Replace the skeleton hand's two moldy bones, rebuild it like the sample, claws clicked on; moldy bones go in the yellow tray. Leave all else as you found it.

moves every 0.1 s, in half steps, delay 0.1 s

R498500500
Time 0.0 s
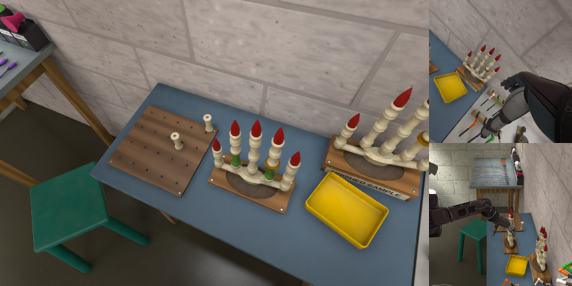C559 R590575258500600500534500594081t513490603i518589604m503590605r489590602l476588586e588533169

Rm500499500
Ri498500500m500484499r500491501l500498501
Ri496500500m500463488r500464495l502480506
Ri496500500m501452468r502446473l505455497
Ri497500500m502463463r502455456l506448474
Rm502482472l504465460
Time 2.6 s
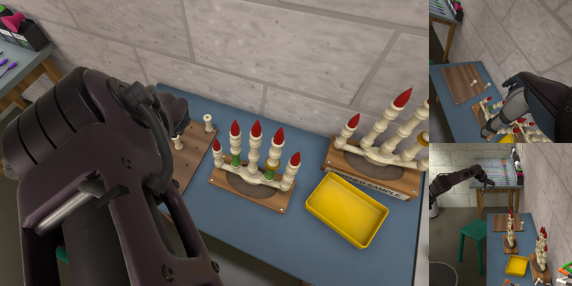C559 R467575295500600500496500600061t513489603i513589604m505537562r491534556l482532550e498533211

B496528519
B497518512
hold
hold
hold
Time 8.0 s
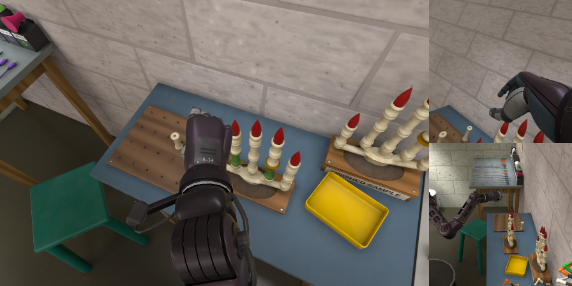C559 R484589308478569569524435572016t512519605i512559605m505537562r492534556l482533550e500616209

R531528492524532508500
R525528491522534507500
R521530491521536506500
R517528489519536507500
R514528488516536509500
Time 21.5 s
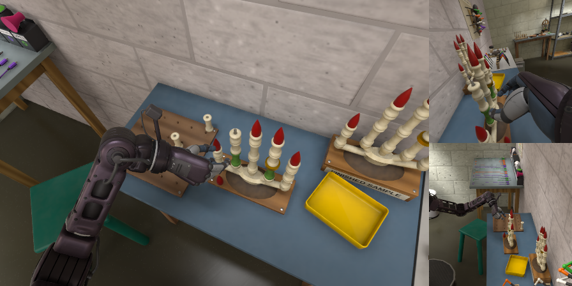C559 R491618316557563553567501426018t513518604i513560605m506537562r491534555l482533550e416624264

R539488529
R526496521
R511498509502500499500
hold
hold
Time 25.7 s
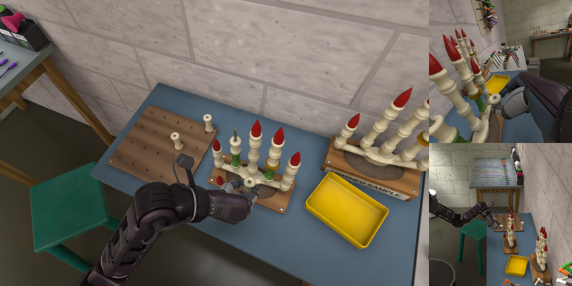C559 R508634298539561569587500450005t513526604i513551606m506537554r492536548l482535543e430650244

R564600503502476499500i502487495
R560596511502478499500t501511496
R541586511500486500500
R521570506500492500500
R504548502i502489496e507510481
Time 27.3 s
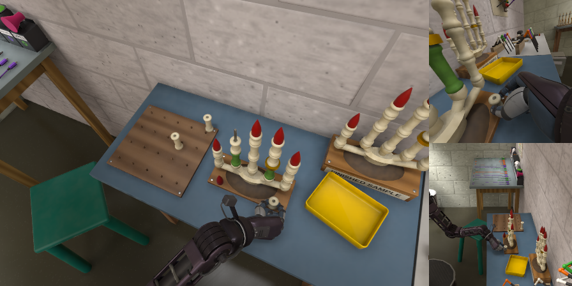C559 R522663300527561575594500466009t513523604i513552606m506537554r491535549l481534544e439658232

Rt500494500i499508500m500498503r500498503l501499503
Rt500497500m500500505
Rm499500505r501498503
Rm499501505r500500502l500500501
Rm500500502r500500502l501500501
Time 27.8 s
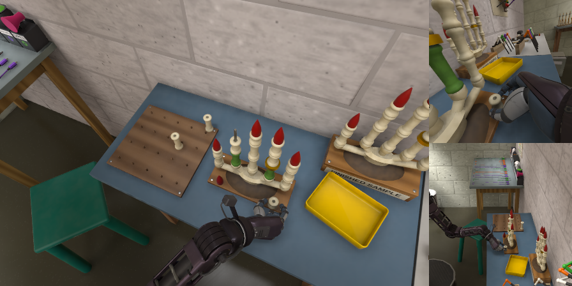C559 R522662300527561575594500466018t513518604i513561606m505536560r492533552l482533547e439658232

Rm500500502r500500502l501500501
Rl501500501
Rr500500502l500500501
Rl500500501
Ri500499500l500500502
R499498498r500501501
R495494489
R490488478
R485466467
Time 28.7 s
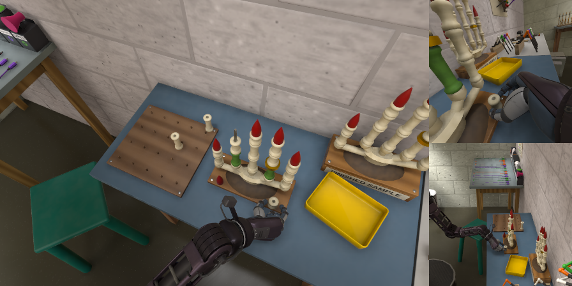C559 R521662298527561575594500466017t513518604i513560606m505536562r492534556l482533550e439658231

R479446468500504500500
R459432496502516499500
R439428531502528499500
R426426554502534499500e444458571
R423426558502534499500e471460558
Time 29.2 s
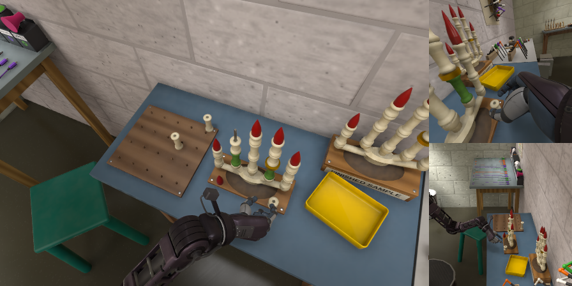C559 R513648298536560571589500455017t513518604i513560606m505536562r492534556l482533550e431656236

R424426555503536498500e485458553
R427426553503536498500e484448559
R433428554503534498500e464428569
R444432557503532498500e450410572
R474452555501522497500e473418561
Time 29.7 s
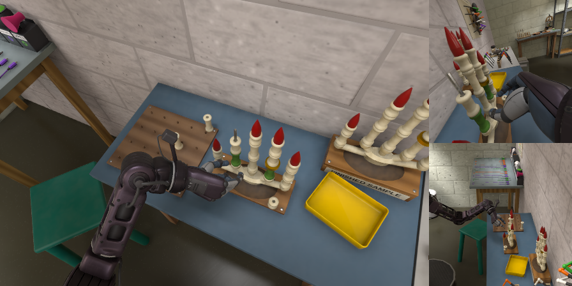C559 R494628313559558557569500428017t513518604i513560606m505536562r492534556l482533550e421638255

R511474548
R529492533500502500500
R528498520
R513500508
hold
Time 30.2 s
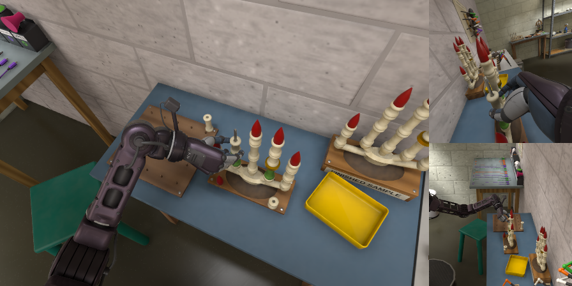C559 R499625321562558554566500425017t513518604i513560606m505536562r492534556l482533550e425629262

R497498499
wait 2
Rt500505500i500493500
hold
Rt500505500i500493499
Rt500504500i501492499
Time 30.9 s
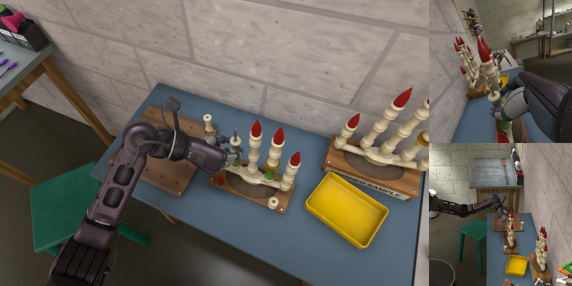C559 R498625322561558554566500425011t513522604i513555606m505536562r492534556l482533550e425629262

Rt500504500
Rt500504500
Rt500501499i500498499
Rt501506498i501494498m500500499r500500499l500500499
Rt501510497i502490496m500500497r500500497l500500498
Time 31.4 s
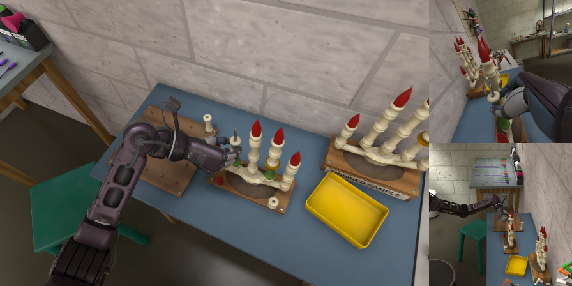C559 R499625322561558554566500425006t513525604i513551605m505536562r492534556l482533550e425629262

Rt501512497i502488496l501500498
R499490498m500500497l501500498
R499478498m500500497r500500498l501500498
R499454498r500500498
R498430497m500500497r500500498l500500498e494460521
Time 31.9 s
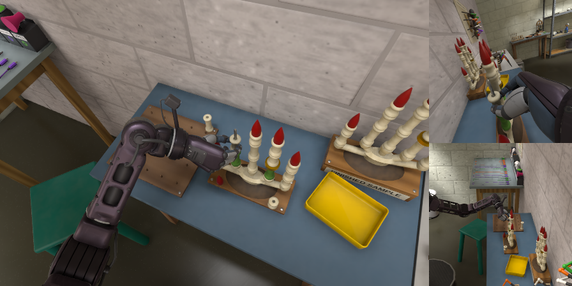C559 R499621322561558554566500425005t513526604i513550605m505536557r492534552l483533547e425627263

R498414497e491446526
R496408498m500500497r500500498l500500498e489438527
R497418499e492444520
R499440498e496456515
R499464498m500501498r500501498l500501499
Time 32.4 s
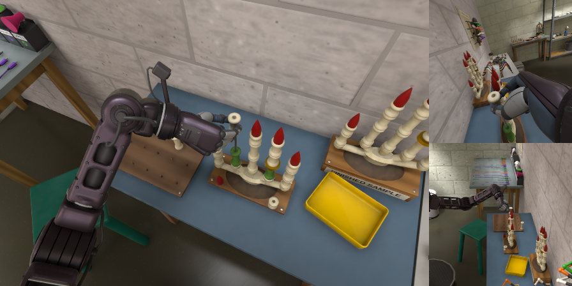C559 R498602322561558554566500425005t513526604i513550605m505537554r492534550l482533545e423614268

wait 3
Rr499501499l500501499
hold
R498498497
hold
R498498497
hold
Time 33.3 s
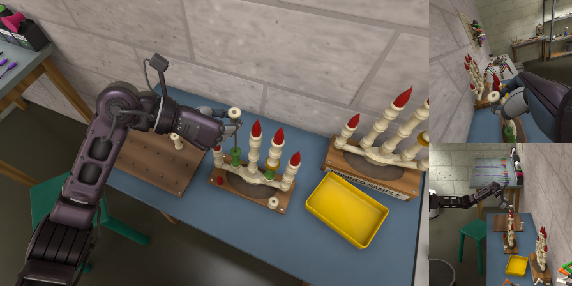C559 R499600321561558554566500425005t513526604i513550605m505538553r491535547l482535543e423613269

hold
R488496489
R479498476
R469510451500492500500
R469526429500484500500e462576465
R482556423500476500500e483604449
R502578431500472500500e514616435
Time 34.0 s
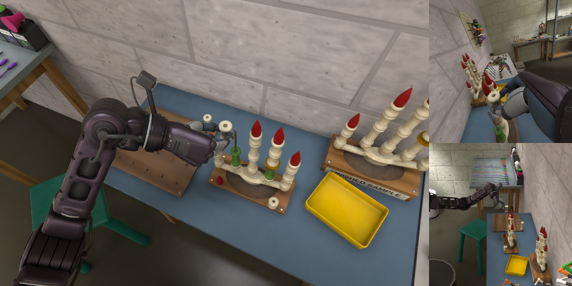C559 R493604311557557559572500430005t513526604i513550605m505538553r491535547l482535543e416627262

R521596445500470500500e538618424
R530602458500470500500e554610416
R534604468500470500500e557596412
R536604474500470500500e545580412
R538604477500470500500e536566413
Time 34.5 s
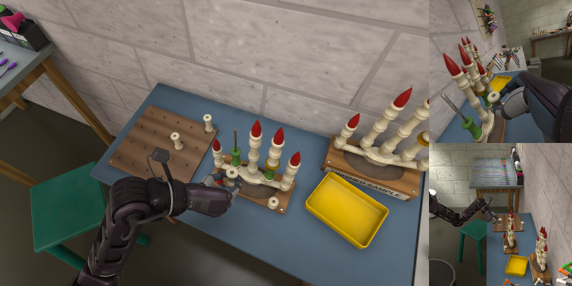C559 R499629300540557571587500451005t513526604i513550605m505538553r491535547l482535543e427652241

R538604477500470500500e542558407
R536604478500472500500e545548405
R530600480500476500500e549540405
R520584487500484500500e543526421
R509568492500492500500e537516440
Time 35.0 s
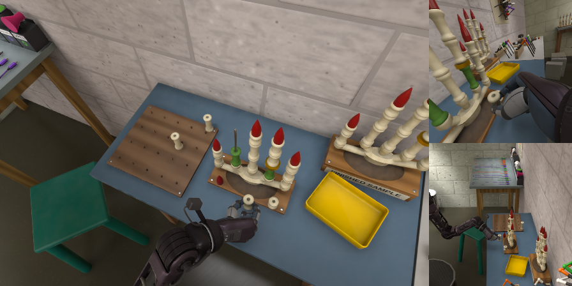C559 R507655296523558579596500472005t513526604i513550605m505538553r491535547l482535543e438663219

R502544499e523508463
R497526499e516504477
R497512499
hold
hold
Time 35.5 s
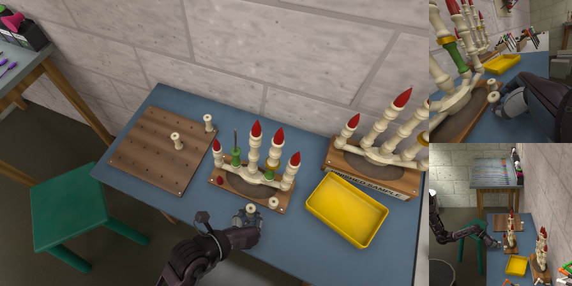C559 R508663295521557579597500474005t513526604i513550605m505538553r491535547l482535543e441665213

hold
hold
R498498501
R499498503
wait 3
Rt501505498i501494498
Rt501500500i500499500
Rt500498500i500502500
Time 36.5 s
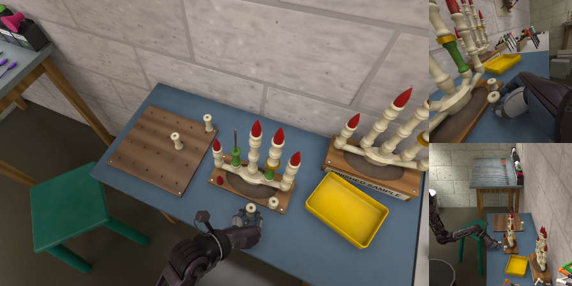C559 R508663296521557579597500474006t513525604i514550605m505538553r491535547l482535543e441665214

Rt500496500i500505500
Rt500493500i500509500m500500502r500500501l500500501
Ri499509500m500498504r500499504l500499503
Rt499497500i499505500m500499507r500499503
Rm500499506r500499505l501498504
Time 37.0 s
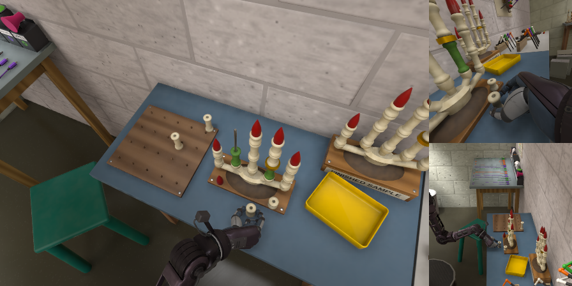C559 R508663296521557579597500474016t513519604i513558605m505537554r491535549l482535544e441665214

Rt500501500m500500505l500500503
Rm500501503r500500504
Rm500500502r500500502l500500501
Rm500501501r500500502l500500501
Rm500500501
R498498497
R495494489l501500501
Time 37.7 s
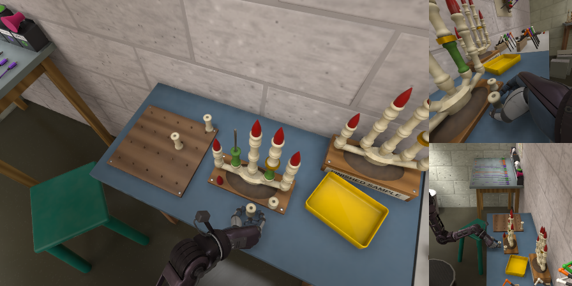C559 R508663296521557579597500474017t513519604i513560605m505536562r491534555l481534549e441665214

R493488478e512504475
R488470467e524504465
R484454462500502500500l500499500e517502472
R467448469500512500500e481502503
R450450486500524500500l500499500e440500543
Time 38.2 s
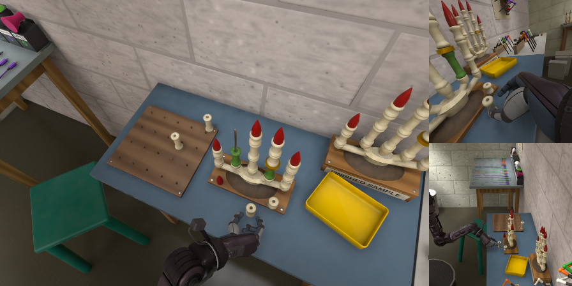C559 R506657289522557579596500473016t513519604i513560605m505536562r491534556l482533550e443665209

R447452526500532500500e423486590
R454448564500534500500e417464625
R463448589500534500500e436444634
R469448598500530500500e461434622
R479452595500526500500e488434602
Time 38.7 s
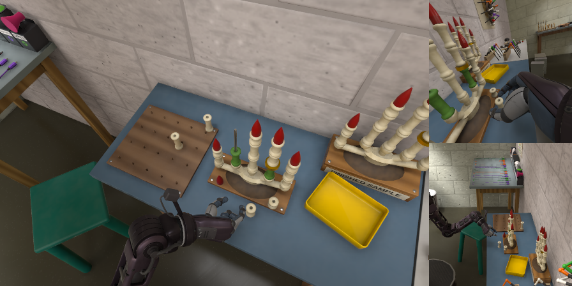C559 R495644300542558570586500448016t513519604i513560605m505536562r491534556l482533550e426656236

R489458589502522499500e499432589
R507472572502514499500e503440570
R519486554500506500500e504452550
R524496537e506464534
R519498526e506476520
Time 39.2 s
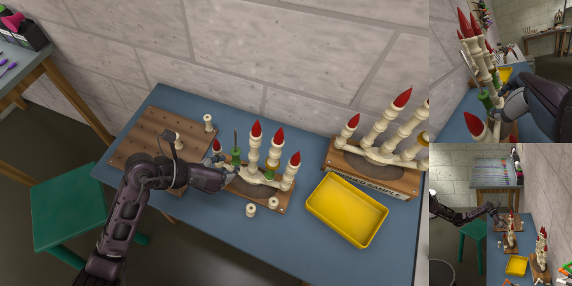C559 R497637319552558563578500437016t513519604i513560605m505536562r491534556l482533550e427642253

Re504488509
R502498503
hold
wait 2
Rt500505500i500495500
hold
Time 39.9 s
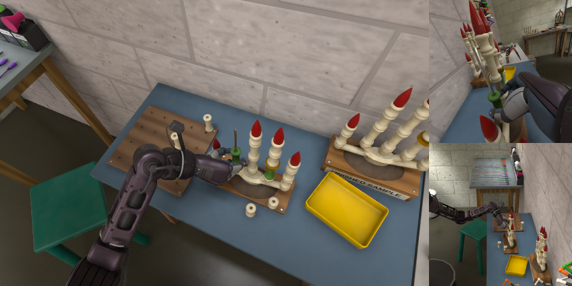C559 R499637322551558564578500437015t513520604i513559605m505536562r491534556l482533550e427640254

Ri500495500
Rt499504500i500495500
Rt500503500i501495500
Rt500504500i501495500
Rt500504500
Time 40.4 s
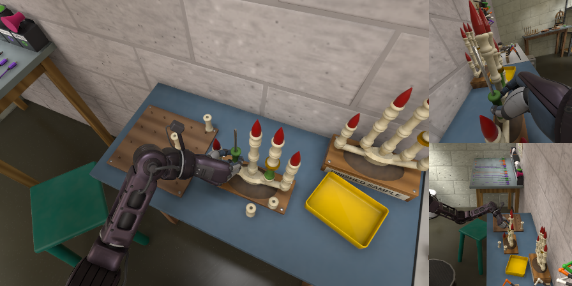C559 R499637322551558564578500437007t513525605i513552606m505536562r491534556l482533550e427640254

Rt500503499i500496499
Rt501508498i501491497m500500498r500500498l501501499
Rt501511496i502487495m500500497l501500498
R497490499i502488496r500500497
R497472499t501513496i502488496m500500497l500500498
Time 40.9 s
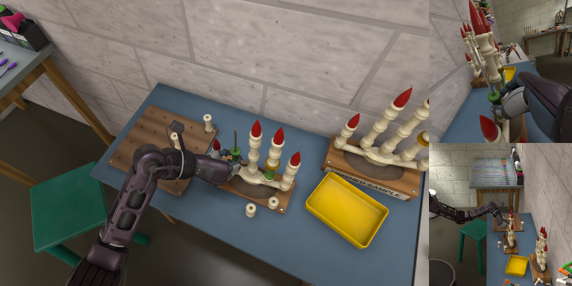C559 R499637322551558564578500437005t513526604i514550605m505536560r491534554l482533548e427640254

R497446499m500500497r500500498l501500498e489476519
R498418497r500500498e490462528
R498398497m500500497r500500498l500500498e487448535
R499390498e494440538
R499390498m500500497r500500498l500500498
